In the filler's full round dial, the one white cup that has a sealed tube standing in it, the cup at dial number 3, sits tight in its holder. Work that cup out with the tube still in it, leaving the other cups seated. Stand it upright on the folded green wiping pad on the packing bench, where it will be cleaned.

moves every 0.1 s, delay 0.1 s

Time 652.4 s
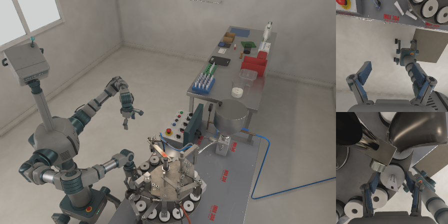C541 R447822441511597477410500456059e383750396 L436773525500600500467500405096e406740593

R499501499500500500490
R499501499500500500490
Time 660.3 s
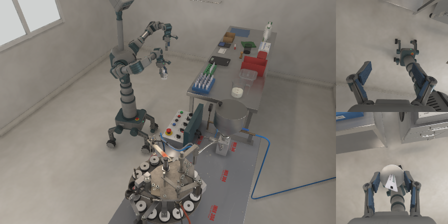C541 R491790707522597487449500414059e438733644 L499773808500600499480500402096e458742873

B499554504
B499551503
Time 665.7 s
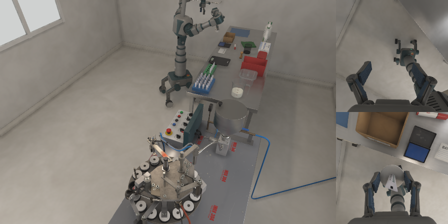C541 R657790977526597499495500400059e639733898 L617773999501600500528500404096e551742999

B536536515
B533533514
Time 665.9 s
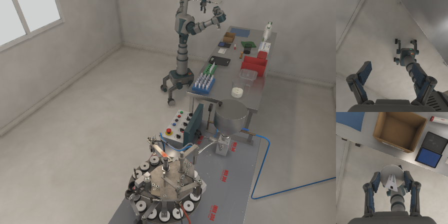C541 R663790991526597499498500400059e647733911 L620773999501600500530500405096e553742999

B530530513
B528527512
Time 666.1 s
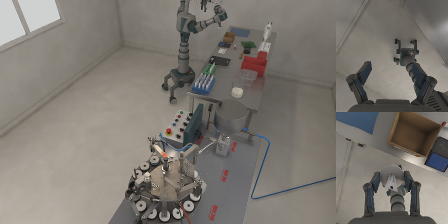C541 R668790999526597500500500400059e654733922 L623773999501600500532500405096e555742999

B526524511
B522521510
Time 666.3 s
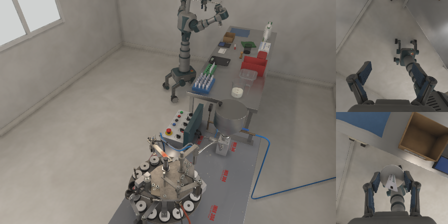C541 R671790999526597500502500400059e659733932 L625773999501600500534500406096e556742999

B518518508
B516516507
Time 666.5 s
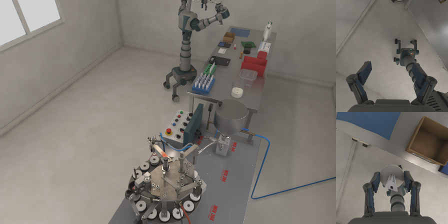C541 R675790999526597501503500400059e663734940 L627773999501600500536500407096e558742999

B513512505
B509509504
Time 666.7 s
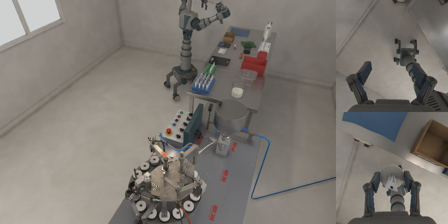C541 R676790999526597501504500400059e666734945 L627773999501600500537500407096e558742999

B506506503
hold
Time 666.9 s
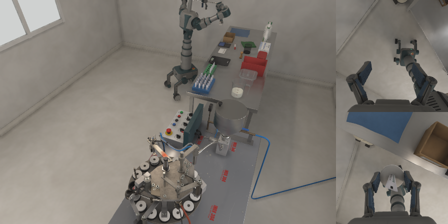C541 R678790999526597501505500400059e668734949 L628773999501600500537500407096e559742999

hold
hold
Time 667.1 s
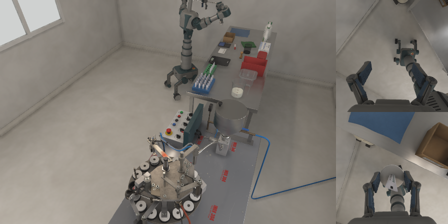C541 R678790999526597501505500400059e668734950 L628773999501600500537500407096e559742999

hold
hold
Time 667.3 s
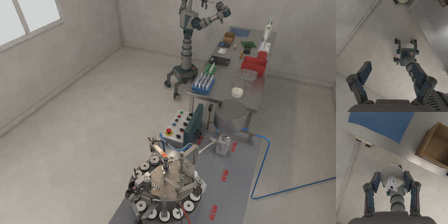C541 R678790999526597502505500400059e668734950 L628773999501600500537500407096e559742999

hold
hold
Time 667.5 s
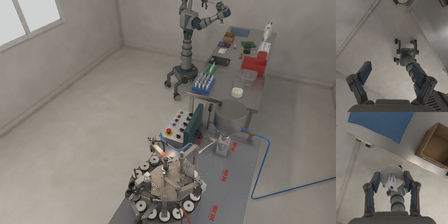C541 R678790999526597502505500400059e668734950 L628773999501600500537500407096e559742999

hold
hold
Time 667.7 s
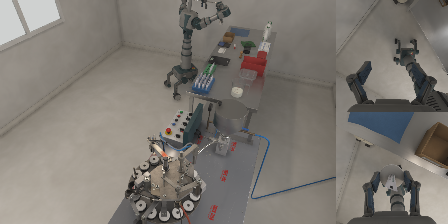C541 R678790999526597501505500400059e668733950 L628773999501600500537500407096e558742999

hold
R506499491
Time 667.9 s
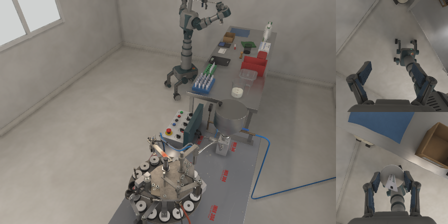C541 R678790999526597501505500400059e668733950 L628773999501600500537500407096e558742999

R513499483500501500500
R521500474500503500500
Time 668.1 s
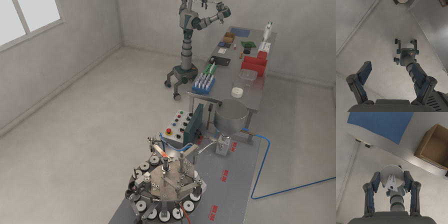C541 R680790999526597501505500400059e668734949 L628773999501600500537500407096e558742999

R527500468500503500500
R530501463500503500500e496511470
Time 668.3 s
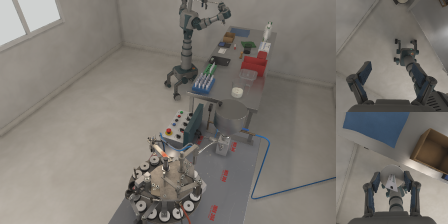C541 R685791999526597501503500400059e668736944 L628773999501600500537500407096e558742999

R532500461500503499500
R533500461500504499500
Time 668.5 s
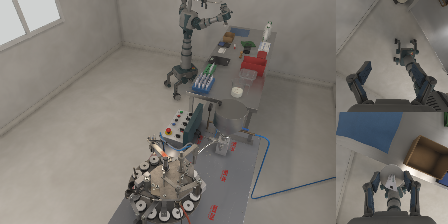C541 R692791999526597501501500400059e667739937 L628773999501600500537500407096e558742999

R534501461500504500500
R534500461500503500500
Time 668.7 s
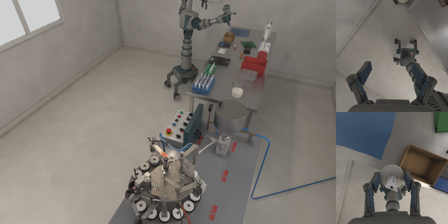C541 R699792999526597500498500400059e666742930 L628773999501600500537500407096e558742999

R533500461500503499500e493510480
R533501460499504499500
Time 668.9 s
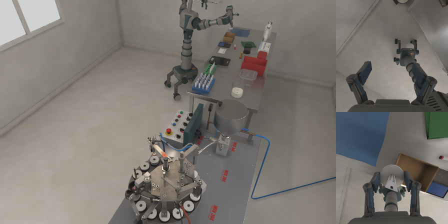C541 R707792998525597500496501400059e664745925 L628773999501600500537500407096e558742999

R533500461499504499500
R533500462500503499500
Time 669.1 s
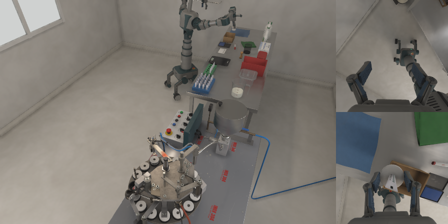C541 R714793989526597498493500400059e663747920 L628773999501600500537500407096e558742999

R533500462500503500500
R533500461500503500500
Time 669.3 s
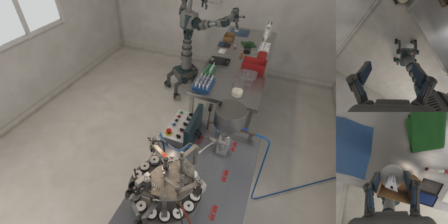C541 R722794980525597498491500400059e662750917 L628773999501600500537500407096e558742999

R533500462500504499500e499504497
R533500463500504499500e500501500
